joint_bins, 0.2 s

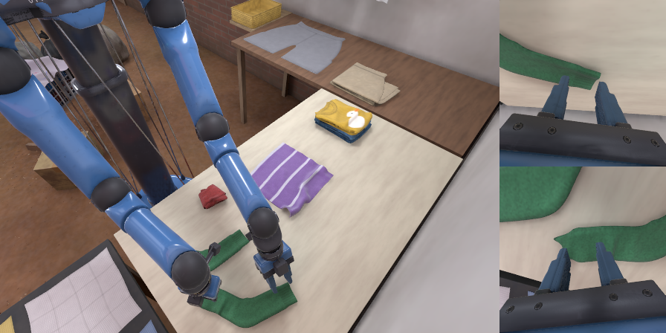R joints -6 33 67 0 -100 63, 625 -155 794, 0 0 -100, 83 55 0, 40. L joints -17 45 42 -1 -59 4, 752 16 798, 45 -12 -89, 24 97 -1, 41. Torso joints 617. Base. Camera 833 -165 1566, -46 42 -78, 70 72 -2

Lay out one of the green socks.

128 128 124 128 132 132 108 129 128 123 136 145 110 111 128 128 128 128
